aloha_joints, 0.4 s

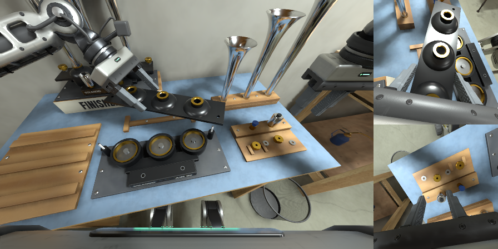R joints 125 73 -106 124 -72 99 -129, 333 -295 129, 0 0 -100, 0 100 0, 44. L joints 85 54 -75 106 -59 76 -53, 399 111 116, -15 -62 -77, -97 25 -1, 79. Torso joints 287. Base. Head 0 52. Camera 116 0 345, 62 0 -78, 0 -100 0
[1.488, 0.938, -1.316, 1.854, -1.024, 1.328, -0.926, 0.72, 2.184, 1.281, -1.858, 2.166, -1.262, 1.723, -2.258, 0.40, 0.287, 0.000, 0.000, 0.000, 0.000, 0.900]

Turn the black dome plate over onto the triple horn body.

[1.478, 0.718, -1.298, 1.660, -0.939, 1.628, -1.314, 0.63, 2.183, 1.282, -1.858, 2.166, -1.263, 1.723, -2.258, 0.40, 0.287, 0.000, 0.000, 0.000, 0.000, 0.899]
